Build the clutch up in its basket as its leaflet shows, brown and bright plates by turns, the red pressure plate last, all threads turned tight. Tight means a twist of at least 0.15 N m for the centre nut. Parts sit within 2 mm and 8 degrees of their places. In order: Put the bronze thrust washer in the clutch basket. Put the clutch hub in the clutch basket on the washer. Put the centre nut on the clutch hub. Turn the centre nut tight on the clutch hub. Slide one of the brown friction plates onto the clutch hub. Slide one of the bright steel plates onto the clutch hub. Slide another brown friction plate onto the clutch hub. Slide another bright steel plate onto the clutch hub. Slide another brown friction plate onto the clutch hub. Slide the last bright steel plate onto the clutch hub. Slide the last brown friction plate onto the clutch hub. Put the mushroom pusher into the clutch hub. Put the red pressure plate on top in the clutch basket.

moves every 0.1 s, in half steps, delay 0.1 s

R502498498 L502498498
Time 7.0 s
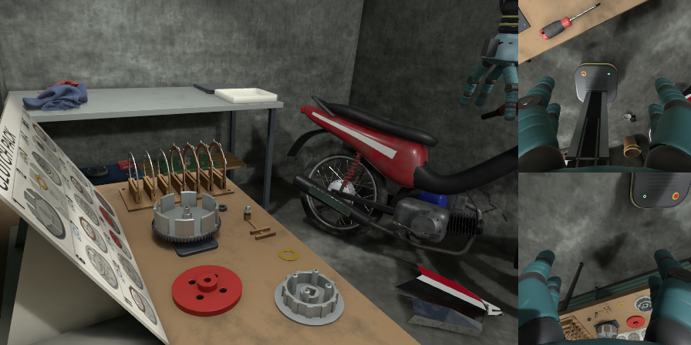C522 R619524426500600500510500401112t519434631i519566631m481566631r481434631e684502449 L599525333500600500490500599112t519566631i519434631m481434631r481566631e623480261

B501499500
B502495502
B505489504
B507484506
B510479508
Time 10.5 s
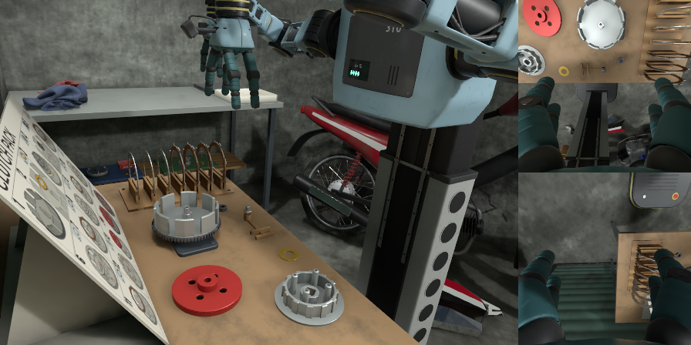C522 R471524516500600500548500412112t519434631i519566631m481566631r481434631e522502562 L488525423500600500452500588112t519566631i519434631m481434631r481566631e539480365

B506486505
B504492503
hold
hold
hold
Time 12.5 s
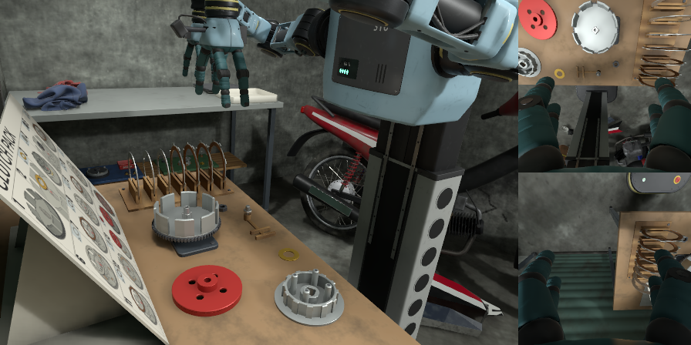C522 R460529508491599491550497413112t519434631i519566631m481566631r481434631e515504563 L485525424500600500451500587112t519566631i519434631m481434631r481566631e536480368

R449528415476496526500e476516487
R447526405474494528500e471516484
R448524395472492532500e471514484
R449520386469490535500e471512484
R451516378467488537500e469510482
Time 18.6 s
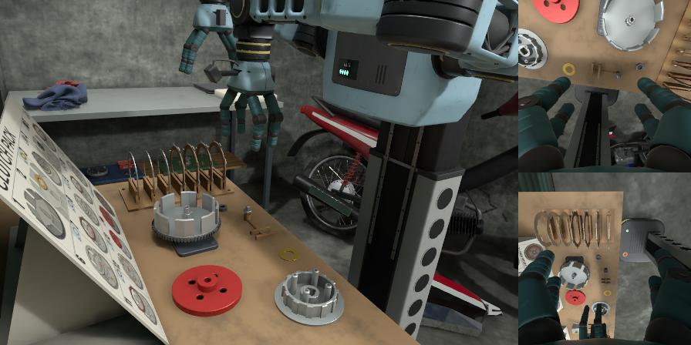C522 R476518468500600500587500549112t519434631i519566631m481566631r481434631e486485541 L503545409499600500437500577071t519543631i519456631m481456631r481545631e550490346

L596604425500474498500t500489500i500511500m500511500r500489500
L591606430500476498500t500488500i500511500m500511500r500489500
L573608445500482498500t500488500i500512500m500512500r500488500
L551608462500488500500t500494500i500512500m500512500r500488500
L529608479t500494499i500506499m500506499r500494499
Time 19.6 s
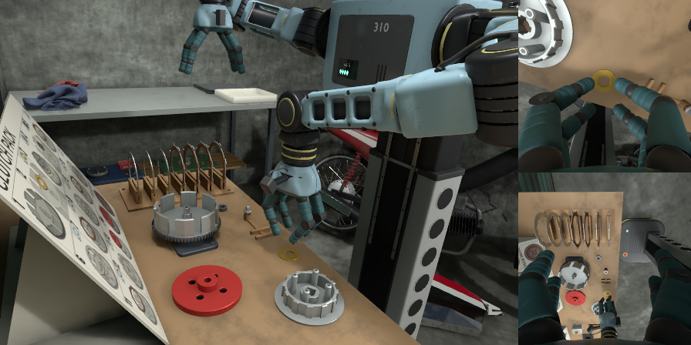C522 R476518468500600500587500549112t519434631i519566631m481566631r481434631e486485541 L522581394500600500424500565019t519518630i519482630m481482630r481518630e566505335

hold
L502500500r500504502
L502502500i500498501m500498501r500502501
L502516498e496502503
L502534498e495510505
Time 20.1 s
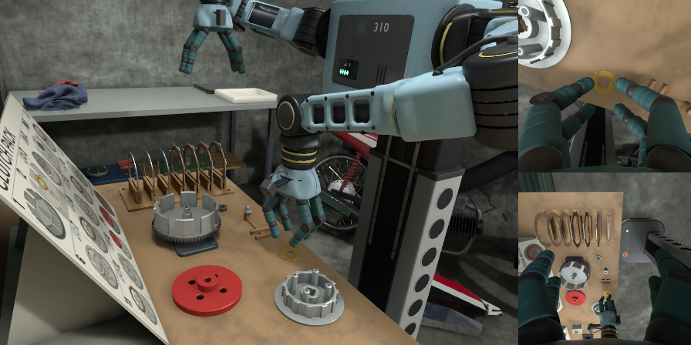C522 R476518468500600500587500549112t519434631i519566631m481566631r481434631e486485541 L522582394500600500424500565024t519520631i519480631m481480631r481520631e566506336

L502544498
L504542499
L504530499
L504516499
hold
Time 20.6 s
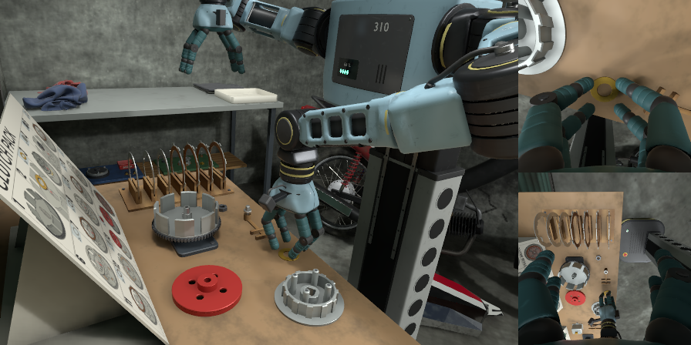C522 R476518468500600500587500549112t519434631i519566631m481566631r481434631e486485541 L522589394500600500424500565024t519520631i519480631m481480631r481520631e565508336

hold
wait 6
L502504500
L502506500
L502510502
L502510502
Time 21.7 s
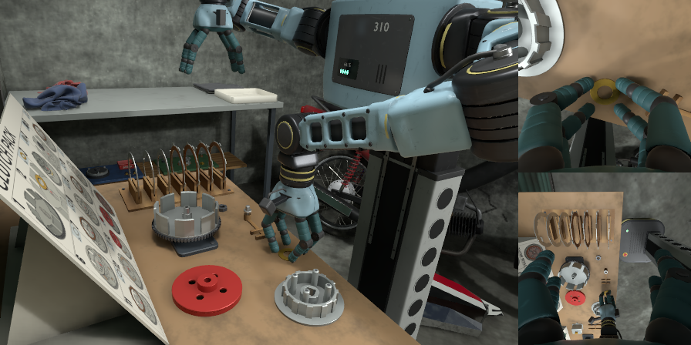C522 R476518468500600500587500549112t519434631i519566631m481566631r481434631e486485541 L522590394500600500424500565024t519520631i519480631m481480631r481520631e565509337

L502510500
L502508500
L502500500
hold
hold
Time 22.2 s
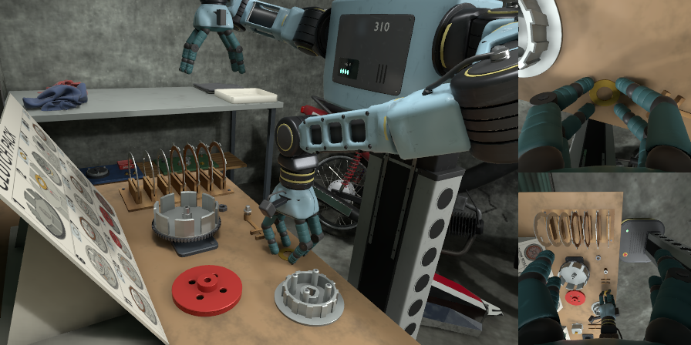C522 R476518468500600500587500549112t519434631i519566631m481566631r481434631e486485541 L522591394500600500424500565024t519520631i519480631m481480631r481520631e565509337

hold
hold
hold
Lt500495500i500505500m500505500r500495500
hold
L502502500t500495500i500505500m500505500r500495500
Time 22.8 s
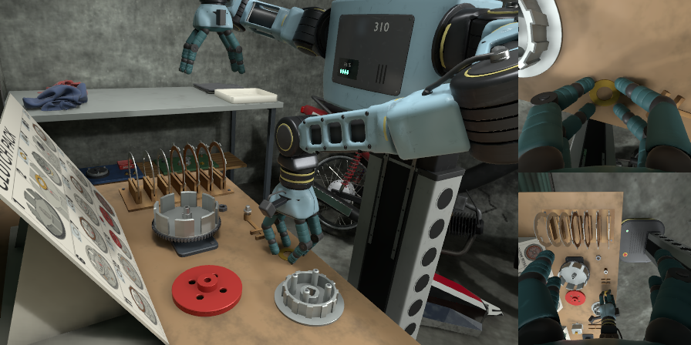C522 R476518468500600500587500549112t519434631i519566631m481566631r481434631e486485541 L522591394500600500424500565018t519517631i519483631m481483631r481517631e565509337

Lt500495500i500505500m500505500r500495500
Lt500495500i500505500m500505500r500495500
Lt500495500i500505500m500505500r500495500
Lt500499500i500501500m500501500r500499500
Lt500496498i500506497m500506497r500494497
Lt500494497i500509496m500509496r500491496
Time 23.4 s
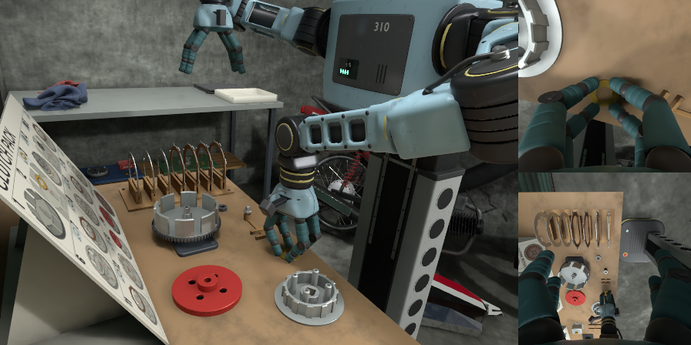C522 R476518468500600500587500549112t519434631i519566631m481566631r481434631e486485541 L522590394500600500424500565010t519513632i519486632m481486632r481513632e565509337

hold
hold
Lr500492497
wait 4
L502488500
L502474500
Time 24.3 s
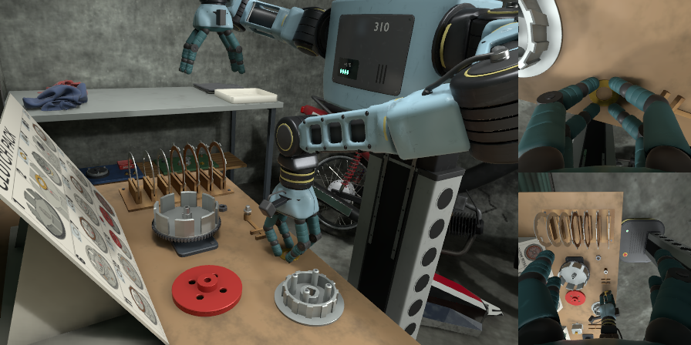C522 R476518468500600500587500549112t519434631i519566631m481566631r481434631e486485541 L522590394500600500424500565010t519512631i519486631m481486631r481512631e565509337

L502446500
L502420500
L498400500
L488396504
L461410510
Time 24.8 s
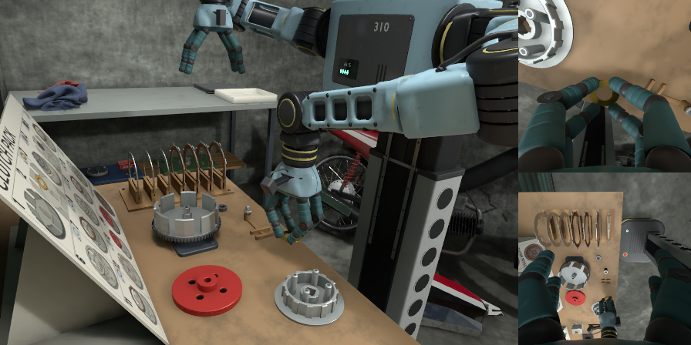C522 R476518468500600500587500549112t519434631i519566631m481566631r481434631e486485541 L521575394500600500424500565010t519512631i519486631m481486631r481512631e566503335

L428430519
L401456527
L386476533
L378490536
L374494537500498502500
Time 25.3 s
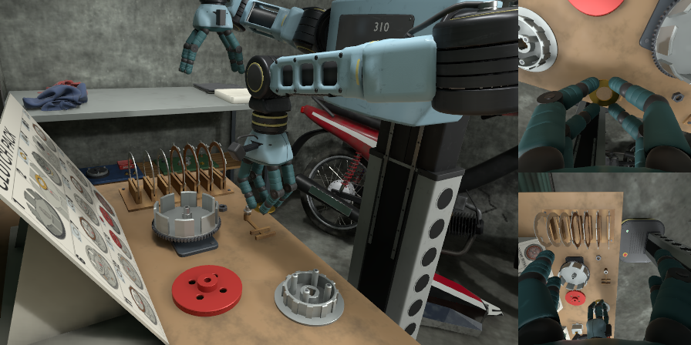C522 R476518468500600500587500549112t519434631i519566631m481566631r481434631e486485541 L504568399501600500424501565010t519512631i519486631m481486631r481512631e554500342

L374498535
L374498535
L374500535
L380504534
L405524526
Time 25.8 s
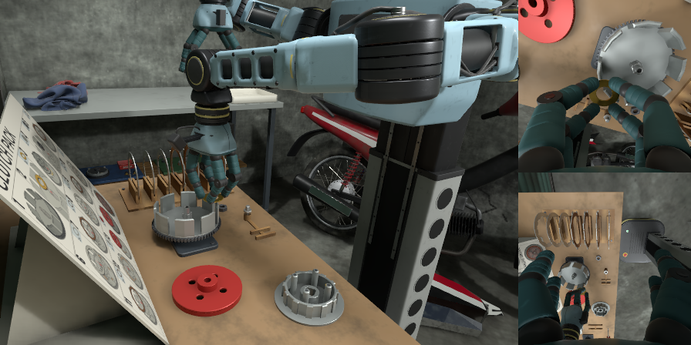C522 R476518468500600500587500549112t519434631i519566631m481566631r481434631e486485541 L477568406502600500424501565010t519512631i519486631m481486631r481512631e539502359

L436544518
L467544509
hold
L498514498
hold
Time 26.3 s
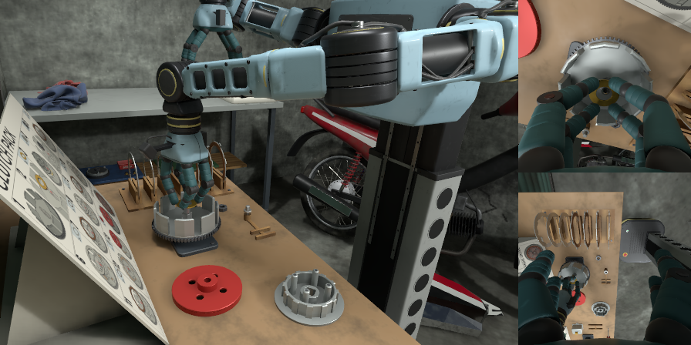C522 R476518468500600500587500549112t519434631i519566631m481566631r481434631e486484541 L471574408501600500424500565010t519512631i519486631m481486631r481512631e535505368

L502502500500500502500
L502500500
L502500500
L502502502
L502506502
L503510504
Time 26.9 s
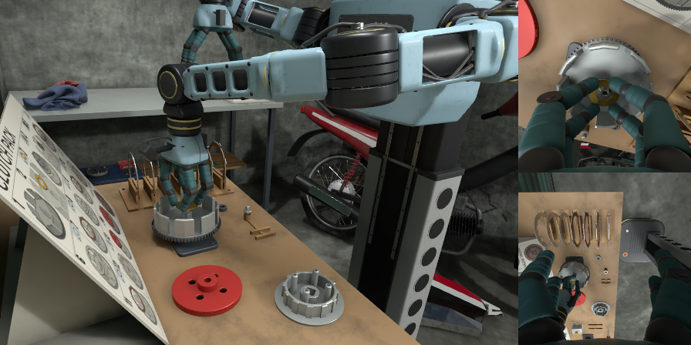C522 R476518468500600500587500549112t519434631i519566631m481566631r481434631e486485541 L471574408500600500424500565010t519512631i519486631m481486631r481512631e535505367

L503510504
L503512504
L502512502
L504512499
L504512499
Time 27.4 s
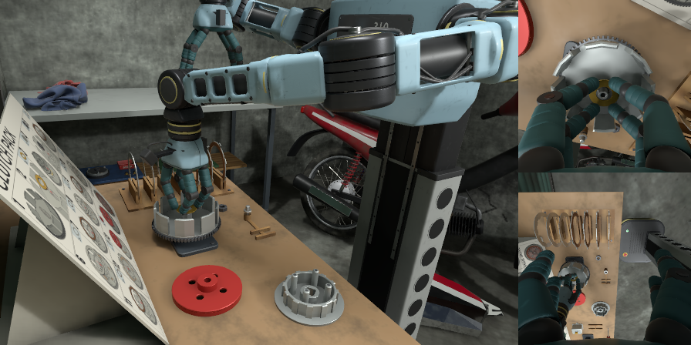C522 R476518468500600500587500549112t519434631i519566631m481566631r481434631e486485541 L471577409500600500424500565010t519512631i519486631m481486631r481512631e535507368

L504514499
L504514499
L502514500
L502514500
L502514500
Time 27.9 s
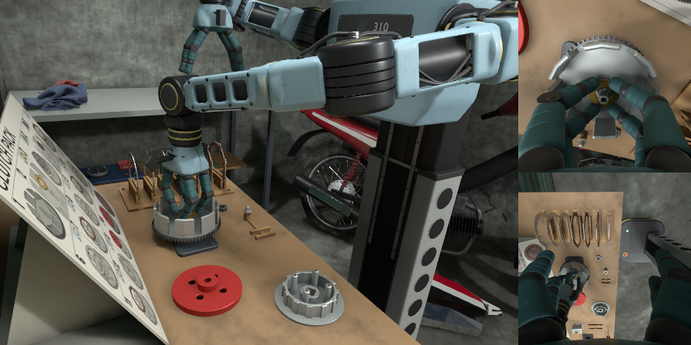C522 R476518468500600500587500549112t519434631i519566631m481566631r481434631e486485541 L471580409500600500424500565010t519512631i519486631m481486631r481512631e535508369

L502514500
L502514500
L504512499
L504510499
hold
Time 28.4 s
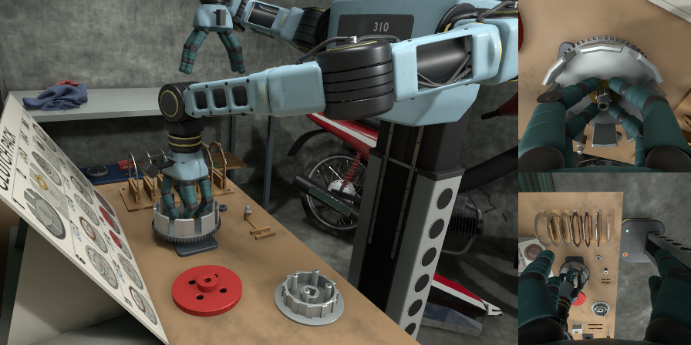C522 R476518468500600500587500549112t519434631i519566631m481566631r481434631e486485541 L471582409500600500424500565010t519512631i519486631m481486631r481512631e535509369

hold
L502500500
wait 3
Lt499497499i500506498m500506498r500495498
Lt499502499i500501499m500500499r500501499
Lt499505500i500497500m500497500r500504500
Lt500505500i500496500m500496500r500505500
Lm500496500
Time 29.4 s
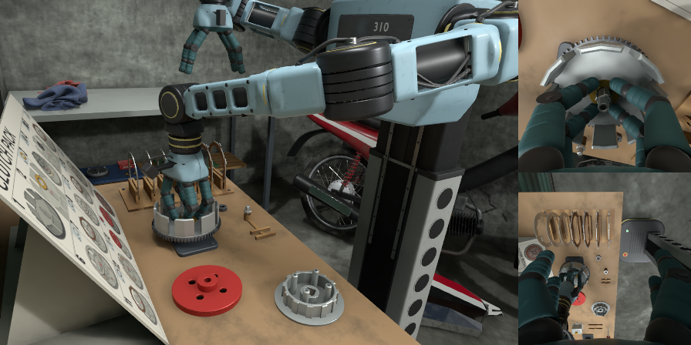C522 R476518468500600500587500549112t519434631i519566631m481566631r481434631e486485541 L471583409500600500424500565015t518516631i519485631m481485631r481515631e535509370

L504494499i500496500m500496500
L504468497
L504434497t500506500i500492500m500493500r500507500
L507406495500498500500t500518500i500482500m500483500r500518500
L518396487500492500500t500518500i500483500m500483500r500518500
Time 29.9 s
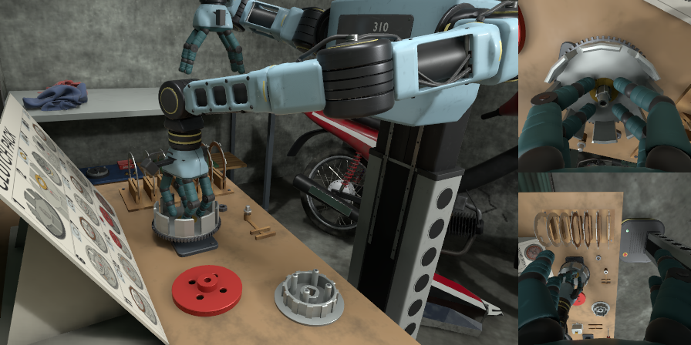C522 R476518468500600500587500549112t519434631i519566631m481566631r481434631e486485541 L471576409500600500424499565033t519525631i519475631m481475631r481524631e535506368

L549418462500474500500
L583450435500456498500
L610478413502442498500r500503500e582476383
L625492400502434498500
L630498398502430498500
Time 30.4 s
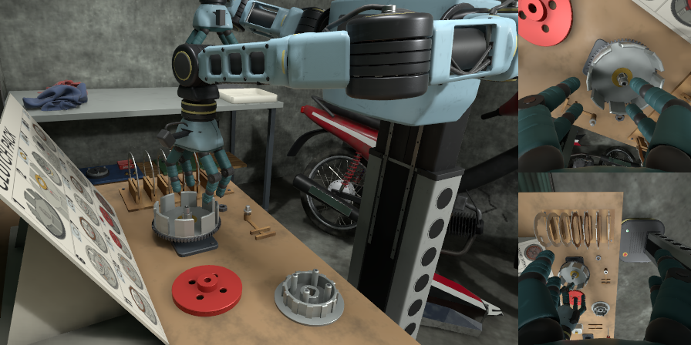C522 R476518468500600500587500549112t519434631i519566631m481566631r481434631e486485541 L485565397499600500410499543057t519537631i519464631m481464631r481537631e545500350

L631498400500428498500
L633500399499428496500
L633500399501430496500
L632502397501430496500
L631504400501430496500
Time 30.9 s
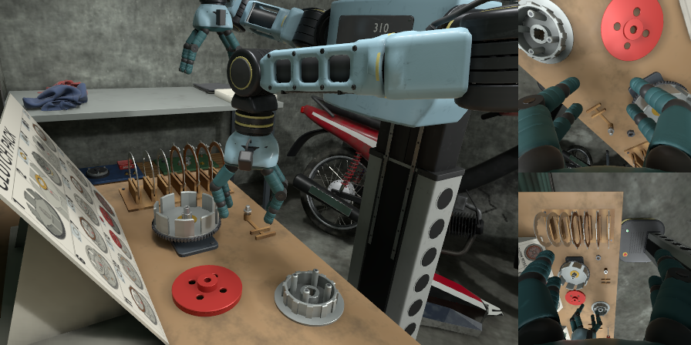C522 R476518468500600500587500549112t519434631i519566631m481566631r481434631e486485541 L506565380498600500400498502057t519537631i519463631m481463631r481537631e570498333

L622518407499434496500
L605536420499442496500
L575562444499460496500
L544580469e538518496
L520568487500490498500
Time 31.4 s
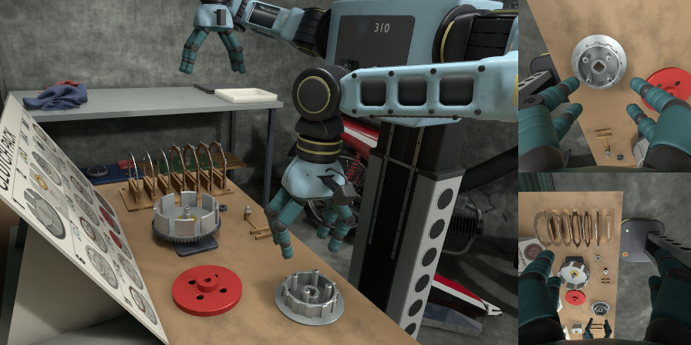C522 R477518468500600500587500549112t519434631i519566631m481566631r481434631e486485541 L526571365499600501406500465057t519537631i519463631m481463631r481537631e592501328

L508544497
L504518499
hold
hold
hold
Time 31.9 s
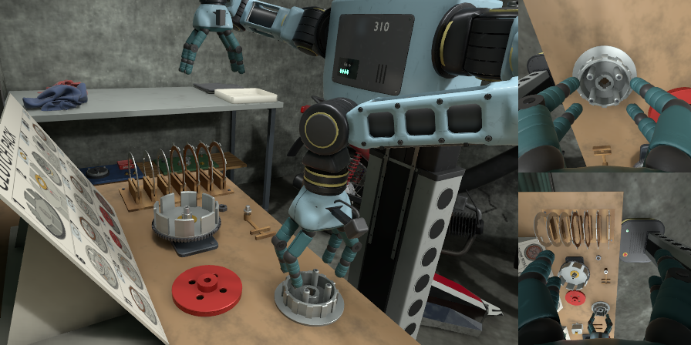C522 R476518468500600500587500549112t519434631i519566631m481566631r481434631e486485541 L527578364500600501407500463057t519537631i519463631m481463631r481537631e592502328

L502514502
L500526502498500500500
L502536502
L502536502
L502526502
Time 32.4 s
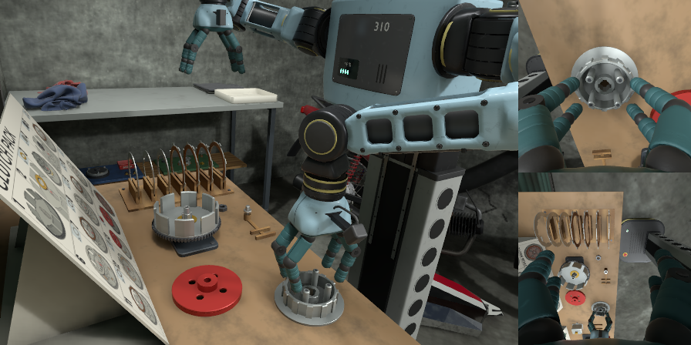C522 R476518468500600500587500549112t519434631i519566631m481566631r481434631e486484541 L527582364500600500407500463057t519537631i519463631m481463631r481537631e591503328

hold
hold
hold
hold
Lt500494500i500506500m500506500r500494500
Lt500488500i500512500m500512500r500488500
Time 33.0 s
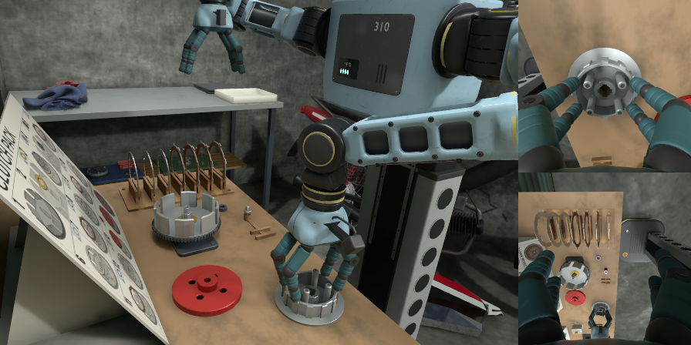C522 R476518468500600500587500549112t519434631i519566631m481566631r481434631e486484541 L527584364500600500407500463056t519536631i519464631m481464631r481536631e590504328

Lt500498500i500508500m500504500r500499500
Lt500495499i500510498m500510498r500490498
Lt500494498i500508498m500509498r500491498
Lt500491498i500511498m500511498r500487498
Lt500491499i500512498m500512498r500487498
Lt500490498i500514497m500513497r500486497
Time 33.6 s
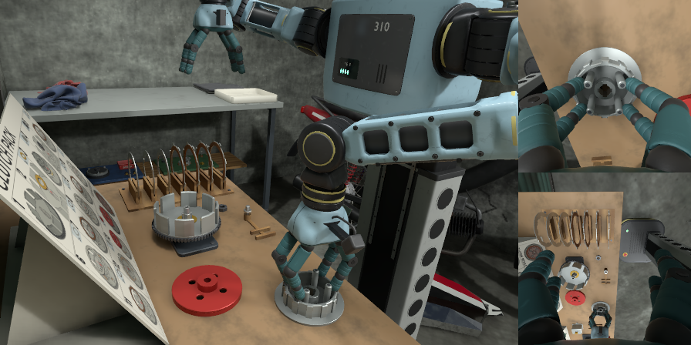C522 R476518468500600500587500549112t519434631i519566631m481566631r481434631e486484541 L527584364500600500407500463042t519529630i519471631m481471631r481530631e590504328

Li500515497m500515497r500485497
Lt500489498i500517496m500517496r500484496
Lt500488498i500518496m500518496r500483496
Li500519495m500519495r500481495
Lt500487497i500521495m500520495r500480495
Lt500486496i500522494m500522494r500479494
Lt500485496i500523493m500523494r500477494
L502498500t500484496i500524493m500524493r500476493
L502482500t500483496i500526492m500525493r500475493
L502462500m500526492r500474492
L502430500t500482495i500528491m500528491r500472491
L500406502t500481495i500529490m500529490
L492390511t500480494i500531489m500530489r500470490
L477392522t500479494i500532488m500531488r500469489
